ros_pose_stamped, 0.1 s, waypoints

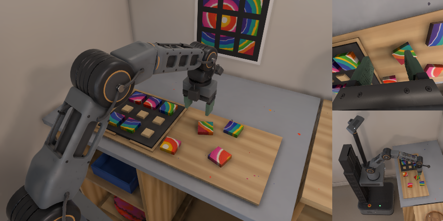R 597 -32 78, 0 0 -100, 11 -99 0, 66. Base. Camera 23 -393 636, 57 51 -65, 63 -77 -5
pose: {position: {x: 0.5973, y: -0.0317, z: 0.0780}, orientation: {x: -0.999, y: -0.053, z: 0.000, w: 0.002}}
gripper: {position: 0.0657}
base: {forward: 0.0000, left: 0.0000, turn_left: 0.000}

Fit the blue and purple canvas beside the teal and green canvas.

pose: {position: {x: 0.6064, y: -0.0699, z: 0.0753}, orientation: {x: -0.998, y: -0.070, z: -0.001, w: 0.001}}
base: {forward: 0.0005, left: 0.0000, turn_left: 0.000}
